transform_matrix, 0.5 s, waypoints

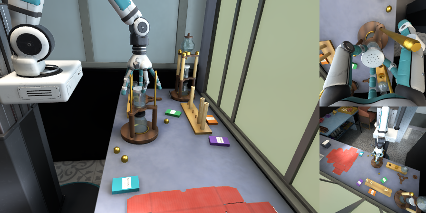R 428 44 243, -1 -7 -100, -39 92 -6, 55, tips 0 -34 146, 89 -29 145, 21 29 146, -21 29 146, -89 -29 145. Base. Camera 349 -737 531, 20 88 -43, 98 -20 4
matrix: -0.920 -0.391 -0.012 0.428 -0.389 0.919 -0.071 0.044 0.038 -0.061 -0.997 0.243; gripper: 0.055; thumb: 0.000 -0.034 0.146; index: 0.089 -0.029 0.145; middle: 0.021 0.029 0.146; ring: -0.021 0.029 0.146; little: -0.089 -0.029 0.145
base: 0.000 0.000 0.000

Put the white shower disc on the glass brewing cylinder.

matrix: -0.920 -0.391 -0.011 0.428 -0.389 0.918 -0.071 0.044 0.038 -0.061 -0.997 0.240; gripper: 0.053; thumb: 0.000 -0.035 0.146; little: -0.090 -0.029 0.145
